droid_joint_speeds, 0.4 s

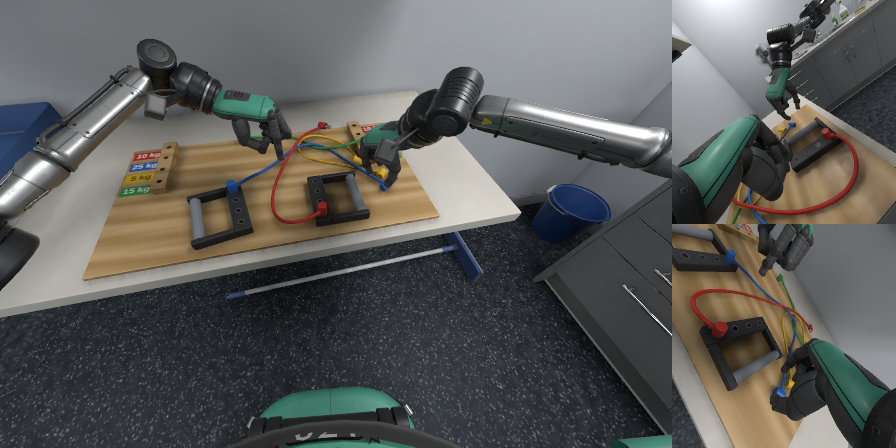R joints 88 53 -85 111 -118 58 -155, 533 -122 81, 8 -10 -99, 80 59 0, 21, tips 15 21 124, 15 72 125, 6 43 74, -10 40 66, -21 39 60. L joints 73 33 -55 69 116 -78 -62, 560 76 120, -9 -34 -94, -3 94 -34, 0, tips 21 -44 81, 17 -48 124, 6 -44 74, -10 -40 67, -23 -39 60. Torso joints 241. Base. Camera 135 -6 436, 61 -5 -79, -7 -100 1

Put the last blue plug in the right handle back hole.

[-0.06, 0.08, -0.02, 0.03, -0.04, -0.07, -0.02, 0.79, 0.000, -0.009, 0.003, 0.000, 0.012, 0.004, 0.000, 0.000, 0.004, 0.000, -0.001, 0.005, 0.000, 0.000, 0.004, -0.01, -0.06, -0.01, 0.02, -0.03, 0.05, 0.04, 1.00, 0.000, 0.000, 0.000, 0.000, 0.000, 0.000, 0.000, 0.000, 0.000, 0.000, 0.000, 0.000, 0.000, 0.000, 0.000, 0.000, 0.000, 0.000, 0.000]
